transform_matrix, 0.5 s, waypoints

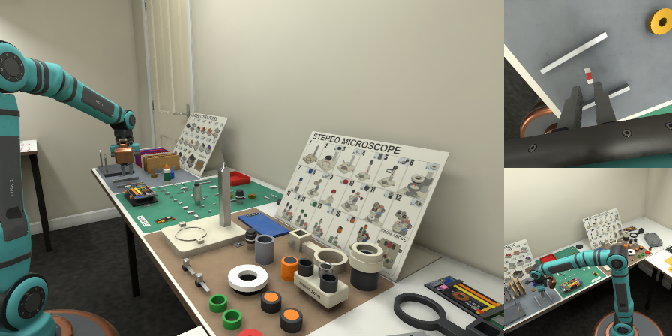R 653 25 830, -1 0 -100, 52 -85 0, 17. Base. Camera -507 -795 1182, 94 22 -24, 23 -97 0
matrix: 0.855 0.519 -0.006 0.653 0.519 -0.855 0.001 0.025 -0.004 -0.004 -1.000 0.830; gripper: 0.017
base: 0.000 0.000 0.000

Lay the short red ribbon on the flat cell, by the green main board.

matrix: 0.855 0.519 -0.006 0.654 0.519 -0.855 0.002 0.024 -0.005 -0.005 -1.000 0.790
base: 0.000 0.000 -0.001
